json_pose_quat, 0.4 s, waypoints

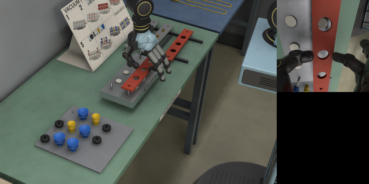R 554 75 106, -12 2 -99, -99 9 12, 40, tips 0 -33 159, 30 95 176, 0 31 161, -30 95 176. Base. Camera 105 1472 1144, 25 -75 -62, -93 -35 5
{"arm": {"position": [0.554, 0.075, 0.106], "rotation": [0.039, 0.673, -0.737, -0.048], "gripper": 0.040, "thumb": [0.000, -0.033, 0.159], "index": [0.030, 0.095, 0.176], "middle": [0.000, 0.031, 0.161], "ring": [-0.030, 0.095, 0.176]}, "base": [0.000, 0.000, 0.000]}

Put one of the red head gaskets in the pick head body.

{"arm": {"position": [0.556, 0.074, 0.102], "rotation": [0.041, 0.670, -0.740, -0.044], "gripper": 0.026, "thumb": [0.000, -0.022, 0.154], "middle": [0.000, 0.013, 0.153]}}
